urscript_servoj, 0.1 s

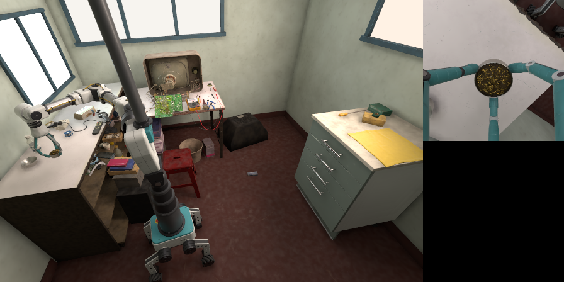R joints 101 60 -93 104 95 -93 -46, 580 -347 960, -1 1 -100, 0 100 1, 53, tips 0 -33 199, 29 16 199, -29 17 199. Torso joints 317. Base. Camera -89 828 1743, -22 -76 -62, -95 30 -3
servoj([1.7702, 1.0519, -1.6200, 1.8209, 1.6584, -1.6242, -0.8017])
rq_move(178)
set_thumb([0.000, -0.033, 0.199])
set_index([0.029, 0.016, 0.199])
set_middle([-0.029, 0.017, 0.199])
set_torso([0.317])
set_base([0.000, 0.000, 0.0000])

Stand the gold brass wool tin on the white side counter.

servoj([1.7225, 1.0663, -1.6630, 1.7284, 1.6092, -1.5530, -0.9112])
rq_move(200)
set_thumb([0.000, -0.018, 0.195])
set_index([0.009, 0.004, 0.193])
set_middle([-0.009, 0.005, 0.193])
set_torso([0.319])
set_base([0.000, 0.000, -0.0001])
